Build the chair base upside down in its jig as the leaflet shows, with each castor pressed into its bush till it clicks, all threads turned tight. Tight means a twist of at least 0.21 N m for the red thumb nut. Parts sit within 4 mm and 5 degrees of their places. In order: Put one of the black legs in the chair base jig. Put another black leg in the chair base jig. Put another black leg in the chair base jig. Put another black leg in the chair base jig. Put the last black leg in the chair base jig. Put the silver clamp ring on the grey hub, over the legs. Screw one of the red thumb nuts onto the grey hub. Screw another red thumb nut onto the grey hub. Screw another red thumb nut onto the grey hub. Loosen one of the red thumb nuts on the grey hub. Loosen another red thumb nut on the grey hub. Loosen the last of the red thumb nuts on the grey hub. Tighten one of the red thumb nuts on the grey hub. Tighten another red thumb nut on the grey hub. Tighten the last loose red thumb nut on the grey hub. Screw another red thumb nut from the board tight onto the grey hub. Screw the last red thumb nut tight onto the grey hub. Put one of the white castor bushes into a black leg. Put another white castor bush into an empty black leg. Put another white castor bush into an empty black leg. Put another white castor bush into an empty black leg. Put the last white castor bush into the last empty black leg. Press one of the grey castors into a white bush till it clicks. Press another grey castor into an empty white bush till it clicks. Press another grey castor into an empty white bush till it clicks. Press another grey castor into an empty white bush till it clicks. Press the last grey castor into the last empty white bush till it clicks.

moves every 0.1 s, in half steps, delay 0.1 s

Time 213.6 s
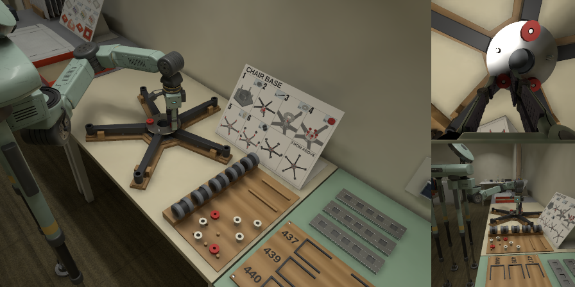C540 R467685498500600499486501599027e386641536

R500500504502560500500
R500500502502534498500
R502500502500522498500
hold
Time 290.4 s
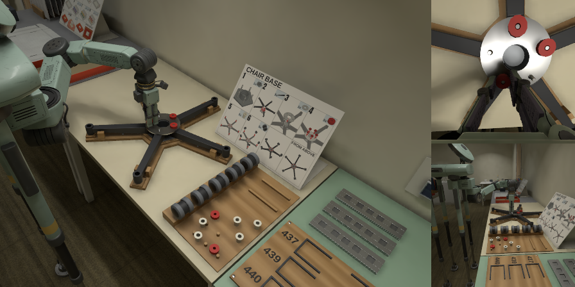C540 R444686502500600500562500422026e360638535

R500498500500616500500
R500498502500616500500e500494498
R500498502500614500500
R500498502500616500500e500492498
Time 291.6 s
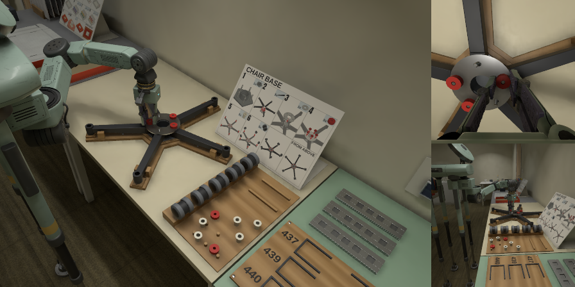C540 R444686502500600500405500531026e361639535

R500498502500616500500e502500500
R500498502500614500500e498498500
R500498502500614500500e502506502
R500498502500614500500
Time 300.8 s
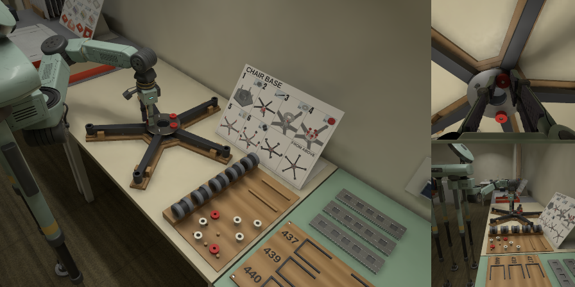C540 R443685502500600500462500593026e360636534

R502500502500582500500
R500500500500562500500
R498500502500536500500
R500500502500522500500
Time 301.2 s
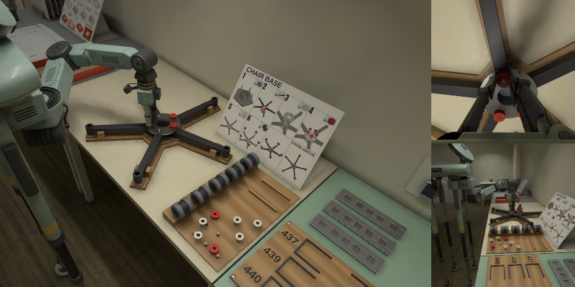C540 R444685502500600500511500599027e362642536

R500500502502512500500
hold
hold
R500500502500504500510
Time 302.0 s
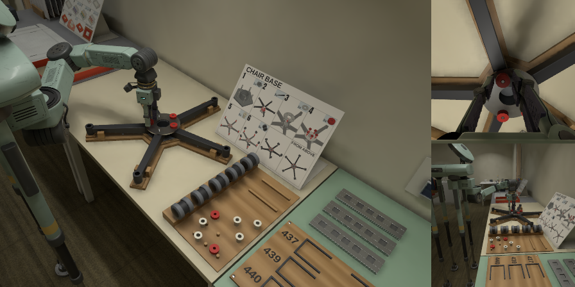C540 R444685502500600500519500598036e362643536

hold
hold
hold
R500502500
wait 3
R500490500
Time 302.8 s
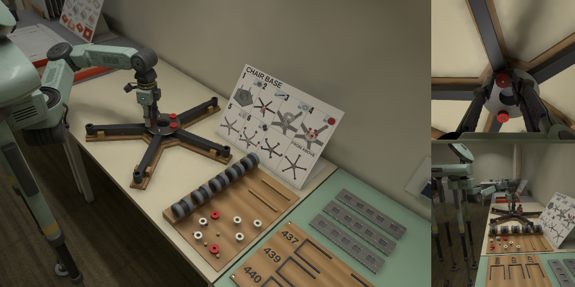C540 R444685502500600500519500598036e362643536

R500478500
R500474500500496500500
R502476500500492500500
R504486502500476500500
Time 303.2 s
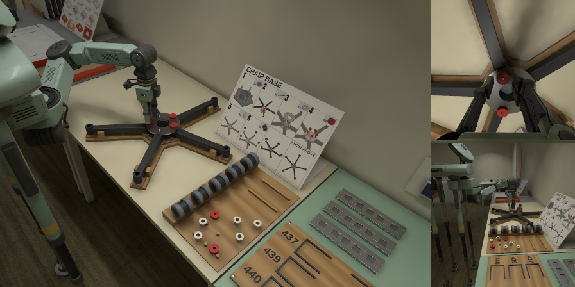C540 R444681502500600500517500599036e362641536

R506494503500458500500
R508500503500436500500
R511500505500418500500
R511500505500408500500e495456489
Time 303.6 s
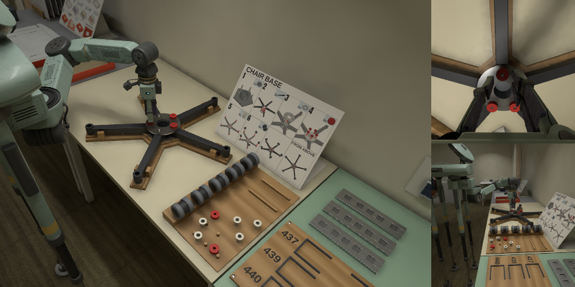C540 R445680503499600500482500598036e363637535

R511500505500406500500
R513500507502402500500
R513500507500402498500
R513500505500406498500
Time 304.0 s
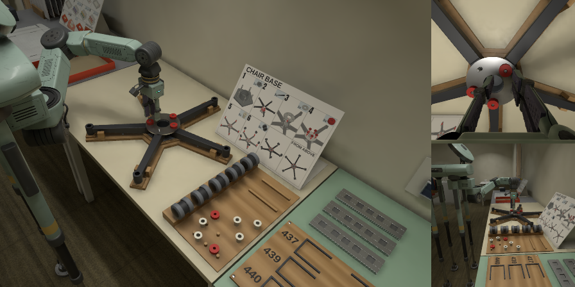C540 R448680504499600500425499566036e362628533

R511500507500404500500e506488497
R513500507500404500500e510492499
R513500507500404500500e510502503
R513498505500404500500e510500501
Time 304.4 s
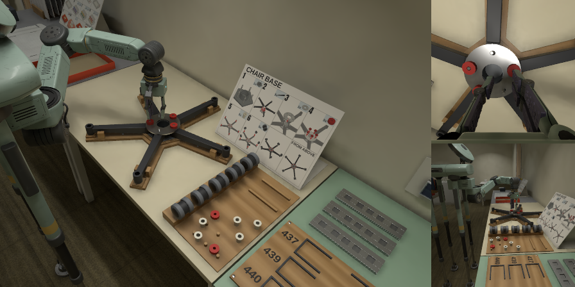C540 R450680505500600500400500504036e363624531

R513500505500404500500e508496499
R511500507502404500500e510504503
R511500505502406500500e510504503
R513500505500404498500e511514507
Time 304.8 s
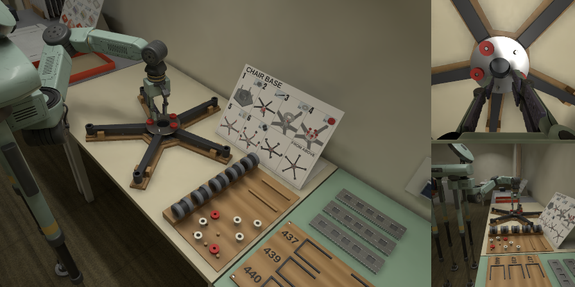C540 R452680506500600500420500440036e366624531

R513500507500404500500e510494499
R513500507500404500500e510492499
R513500505500402500500e510498501
R513500505500406500500e508500501
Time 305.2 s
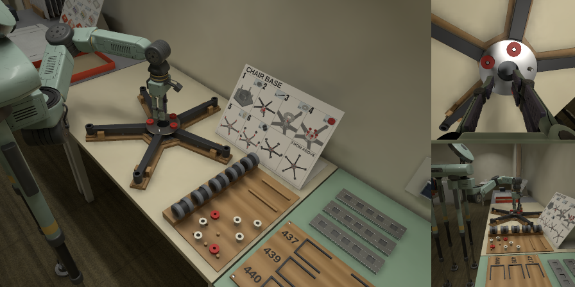C540 R455680508500600500476500403036e368624532

R511500507500404500500e510506503
R511500505500406500500e510502501
R513500505500404500500e510504503
R513500505502404500500e512502501
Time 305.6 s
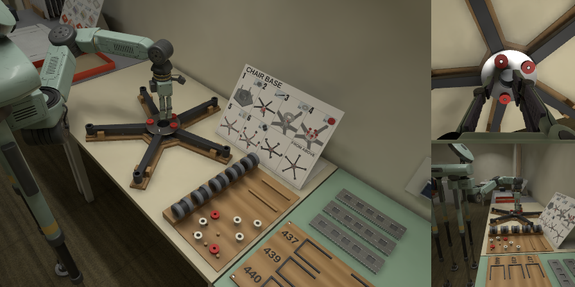C540 R458680509500600500542500409036e370625532

R513500507502404500500e508490497
R511500507500406500500e510502501
R511500505500404500500e510502501
R513502505500404500500e510502501
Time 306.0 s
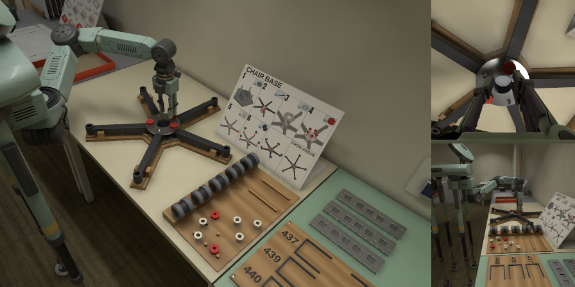C540 R460680510500600500586500449036e372624532

R513500507500402500500e510506503
R513498507500406500500e508500501
R513500505500406500500e510500501
R513500505502406500500e510500501
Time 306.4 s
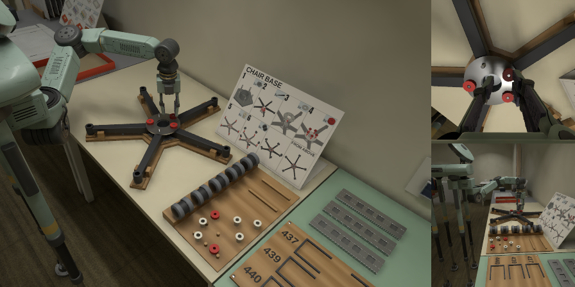C540 R463680511500600500597500523036e375625532

R511500505500410500500e508494497
R509500505500422500500e505484493
R508500503500438500500
R506510501500460500500
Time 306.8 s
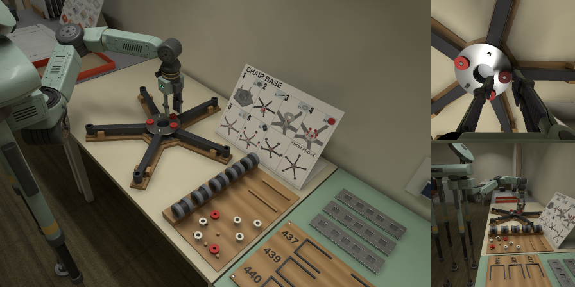C540 R464680512500600500572500570036e377623532

R502520502500482500500
R500526500500494500500
R500524500
R500516500
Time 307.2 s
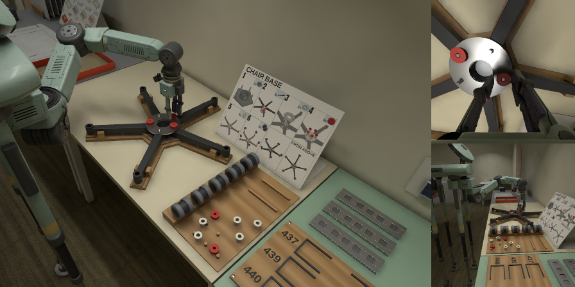C540 R465684512499600500557500582036e377623532

hold
hold
hold
R500500500500502500483
R500500500500512500500
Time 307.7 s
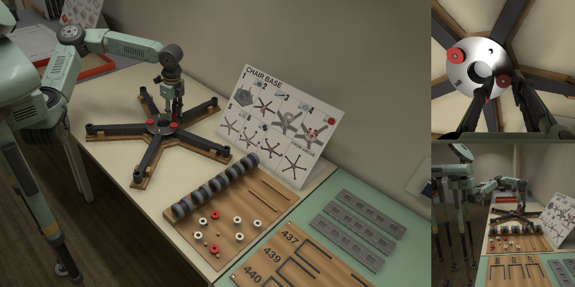C540 R465686512500600500557500582036e377624532

R500500500500548500500
R500500500500588500500
R500500500500612500500
R500500500500616500500
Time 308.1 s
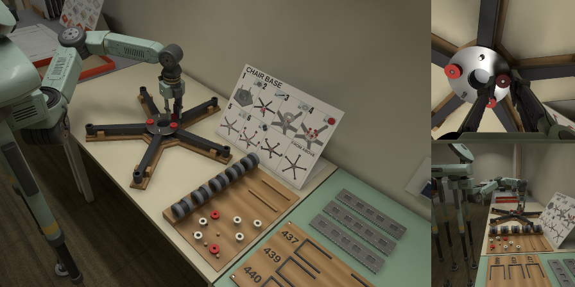C540 R465686512500600500586500551026e377626533

R500500500500616500500e505540511
R500500500500616500490
R502500500500616500500
R502500500500618500500
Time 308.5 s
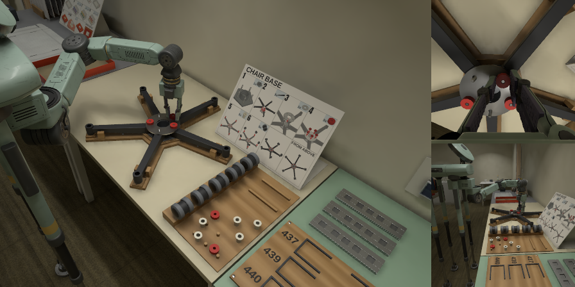C540 R465686512500600500596500473026e378634535

R502500500500616500500
R502500500500614500500
R502498500500616500500e502500500
R502498500500616500500
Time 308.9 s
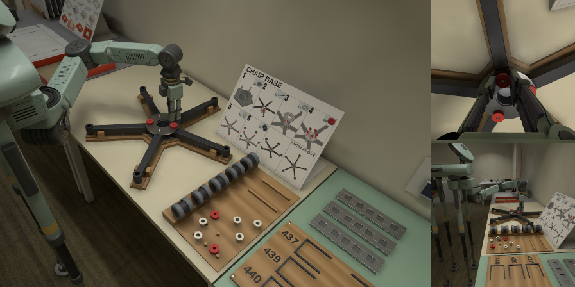C540 R465686512500600500545500411026e379639536

R502498500500616500500
R502498500500614500500e502492498
R502498500500618500500
R502498498500616500500
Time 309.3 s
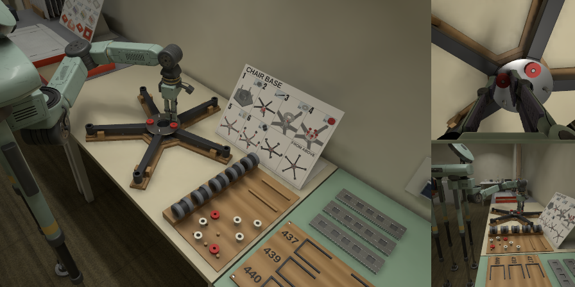C540 R465686513500600500465500406026e379639536

R502498498500616500500e502498500
R502498498500614500500e502480496
R502498498500614502500
R502498498500616502500e506506501
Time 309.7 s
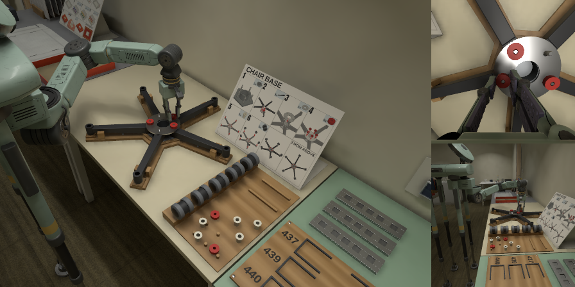C540 R465686513500600500407500462026e379639536

R502498498500616500500e502492498
R502498498500616500500
R502498498500616500500
R502498498500618502500e502494500
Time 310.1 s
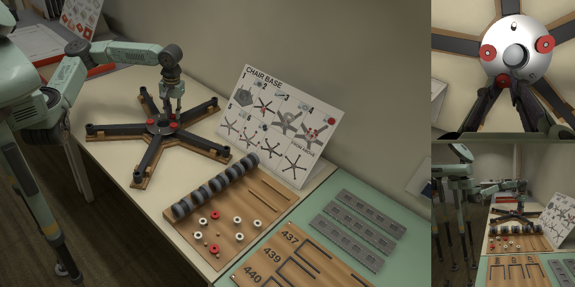C540 R465686513500600500405500532026e379639536

R500498498500620502500e500486498
R500498498500618500500
R500498498500614500500
R500498498500608500500
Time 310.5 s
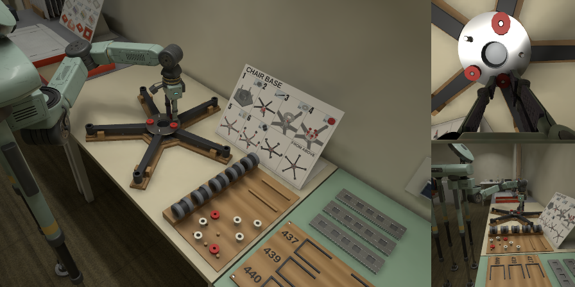C540 R465686513500600500460500592026e379640536

R500498498500570500500
hold
hold
hold
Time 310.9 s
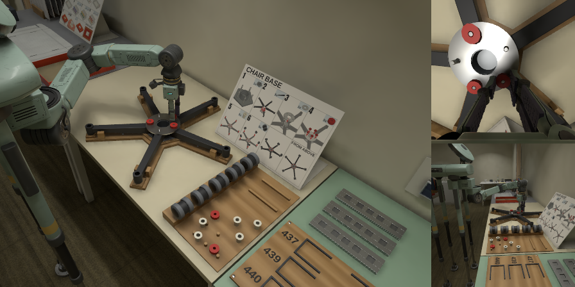C540 R465686513500600500511500599026e380643537

R500498498500454500510
R500498498500408500508
R500498498500382500500
R500500500500382500500
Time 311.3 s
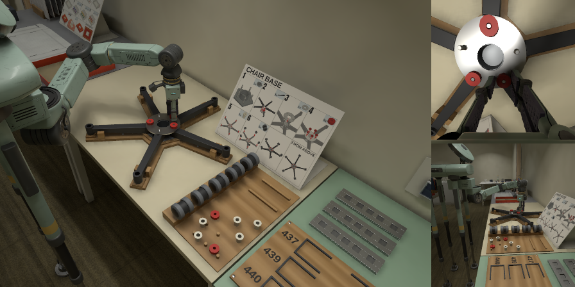C540 R465686512500600500471500596034e380641537

R500500502500380500500
R500498502500382500500
R498500500500382500500
R500500500500384500500
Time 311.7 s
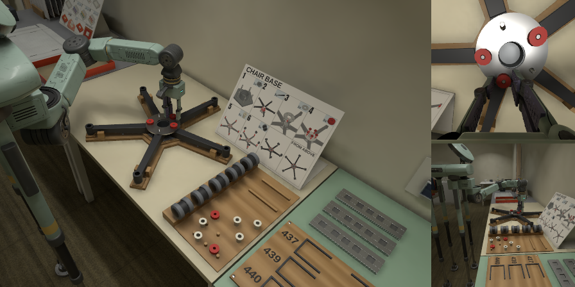C540 R465685512500600500409500542034e379635535

R500500500500380500500
R500500500500382500500
R500500500500382498500
R500500500500382500500e496488496
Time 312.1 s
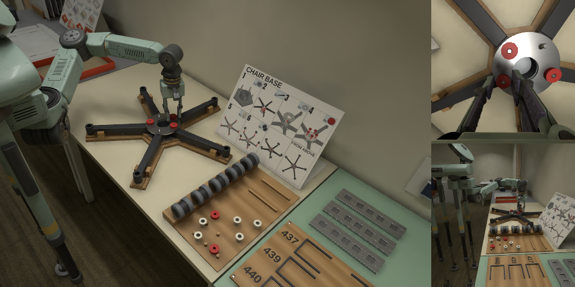C540 R465686512500600500408500460034e378628534

R500498500500382500500
R500500500500382500500e500500500
R500500500500382500500e498504502
R500500500500382500500e498504502
